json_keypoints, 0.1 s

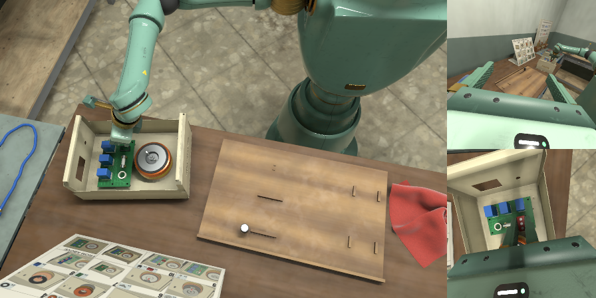R 407 -676 103, 5 -46 -89, -99 -11 0, 15. L 403 242 404, 49 -86 -13, -87 -48 -6, 110. Camera 755 -316 892, -39 -8 -92, -9 99 -4
{"right": {"points": [400.7, -620.9, 209.5, 424.3, -673.9, 103.0, 389.7, -677.6, 102.9]}, "left": {"points": [345.0, 345.8, 419.6, 346.4, 210.8, 399.9, 460.0, 273.4, 407.8]}}

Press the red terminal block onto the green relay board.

{"right": {"points": [400.0, -623.3, 177.7, 416.0, -677.7, 71.5, 396.1, -679.7, 71.4]}, "left": {"points": [345.3, 346.2, 419.3, 346.7, 211.1, 399.7, 460.3, 273.7, 407.6]}}
